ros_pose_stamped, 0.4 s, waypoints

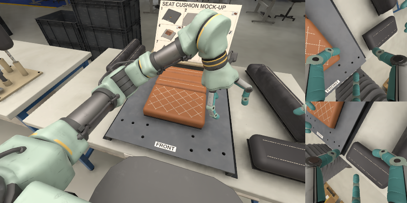R 459 -348 202, 0 47 -88, 0 -88 -47, 90, tips 0 -53 147, 46 27 146, -46 27 147. L 462 -112 197, 0 -47 -88, 0 -88 47, 90, tips 0 53 147, 45 -26 147, -46 -27 147. Base. Head 17 46. Camera 103 22 523, 66 21 -72, 29 -96 0
right_pose: {position: {x: 0.4592, y: -0.3481, z: 0.2024}, orientation: {x: -0.971, y: 0.000, z: 0.000, w: 0.240}}
right_gripper: {position: 0.0900}
right_thumb: {thumb_x: 0.0000, thumb_y: -0.0529, thumb_z: 0.1467}
right_index: {index_x: 0.0457, index_y: 0.0267, index_z: 0.1463}
right_middle: {middle_x: -0.0459, middle_y: 0.0267, middle_z: 0.1466}
left_pose: {position: {x: 0.4620, y: -0.1125, z: 0.1974}, orientation: {x: 0.971, y: 0.001, z: 0.001, w: 0.241}}
left_gripper: {position: 0.0898}
left_thumb: {thumb_x: 0.0000, thumb_y: 0.0529, thumb_z: 0.1469}
left_index: {index_x: 0.0455, index_y: -0.0264, index_z: 0.1468}
left_middle: {middle_x: -0.0461, middle_y: -0.0265, middle_z: 0.1467}
base: {forward: 0.0000, left: 0.0000, turn_left: 0.000}
head: {pan: 0.298, tilt: 0.800}

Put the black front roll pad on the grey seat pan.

right_pose: {position: {x: 0.4591, y: -0.3481, z: 0.2023}, orientation: {x: -0.971, y: 0.000, z: 0.000, w: 0.240}}
right_gripper: {position: 0.0904}
right_thumb: {thumb_x: 0.0000, thumb_y: -0.0531, thumb_z: 0.1468}
right_index: {index_x: 0.0462, index_y: 0.0273, index_z: 0.1459}
right_middle: {middle_x: -0.0461, middle_y: 0.0271, middle_z: 0.1463}
left_pose: {position: {x: 0.4619, y: -0.1125, z: 0.1975}, orientation: {x: 0.971, y: 0.001, z: 0.001, w: 0.241}}
left_gripper: {position: 0.0897}
left_thumb: {thumb_x: 0.0000, thumb_y: 0.0533, thumb_z: 0.1471}
left_index: {index_x: 0.0456, index_y: -0.0270, index_z: 0.1468}
left_middle: {middle_x: -0.0461, middle_y: -0.0269, middle_z: 0.1471}
base: {forward: -0.0334, left: -0.0948, turn_left: -0.004}
